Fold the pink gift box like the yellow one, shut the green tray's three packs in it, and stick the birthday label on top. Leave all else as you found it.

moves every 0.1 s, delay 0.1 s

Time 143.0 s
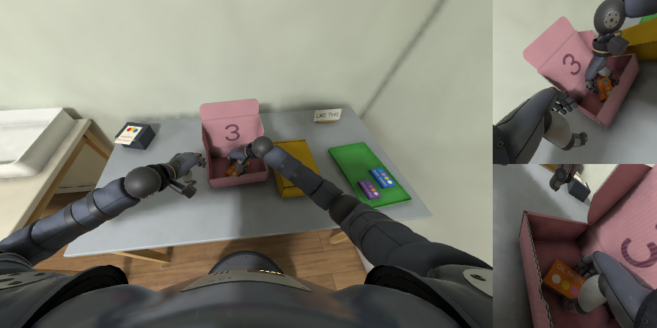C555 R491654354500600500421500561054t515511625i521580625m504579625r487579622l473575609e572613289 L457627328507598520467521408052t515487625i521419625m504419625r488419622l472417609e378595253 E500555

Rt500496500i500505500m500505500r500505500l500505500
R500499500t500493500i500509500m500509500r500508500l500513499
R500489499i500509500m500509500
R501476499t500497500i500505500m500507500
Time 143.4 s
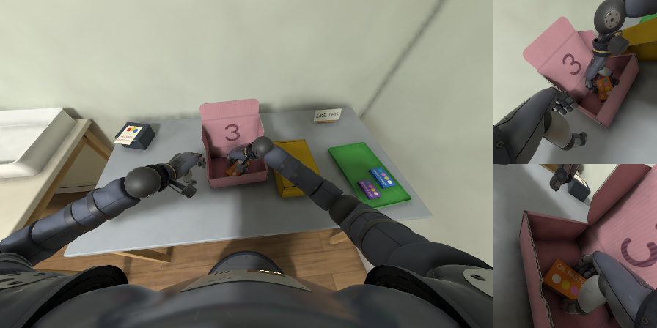C555 R492652353500600500421500561069t515505625i521589626m504588625r487587622l472588609e572613289 L457627328507598520467521408052t515487625i521419625m504419625r488419622l472417609e378595253 E500555

R503462498i501500500m500501500
R506453494t500501500i500498500
R512452488m500498500
R519459481i499500500m500499500r500501500l500501500
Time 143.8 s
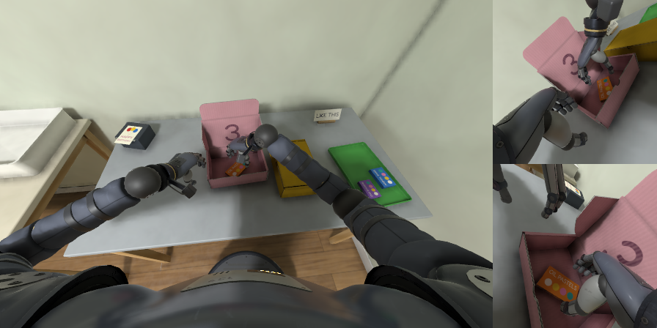C555 R494634351500600500421500561070t514505625i521589625m504589625r487589622l473590608e576609292 L457627328507598520467521408052t515487625i521419625m504419625r488419622l472417609e378595253 E500555

R529473475i500501500
R537488472
R544497477499496500500
R549500485499492500500
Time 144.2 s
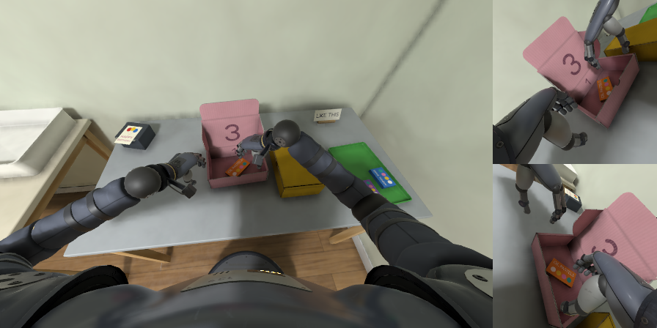C555 R509627340500600500419500559070t514505625i521589626m504589625r487589622l473591608e591609286 L457627328507598520467521408052t515487625i521419625m504419625r488419622l472417609e378595253 E500555

R552501496500490500500
R552501503500489500500
R552500506499488499500
R552500506499488499500
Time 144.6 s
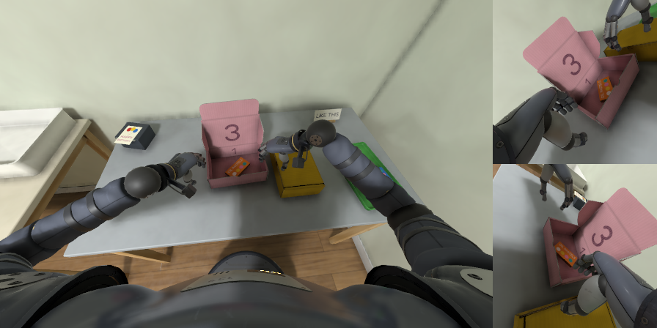C555 R531627340500600500411500545070t514505625i521589626m504589625r487589622l473591608e607602278 L457627328507598520467521408052t515487625i521419625m504419625r488419622l472417609e378595253 E500555

R552501504500489500500
R552502501500489500500
R552502498500488500500
R552501496500488500500
